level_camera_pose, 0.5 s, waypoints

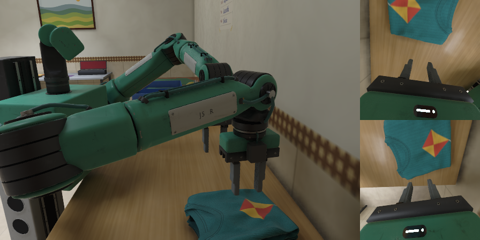R 136 306 505, 1 100 0, 98 -1 19, 40. L 96 310 735, 0 100 0, -98 0 -18, 40. Base. Camera 497, -1 29 96, 100 2 0
R534576376501600500598499519040 L524577434500600500402500482040 B500500500

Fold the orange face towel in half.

R506584416501600501594500466040 L523585465500600500406500533040
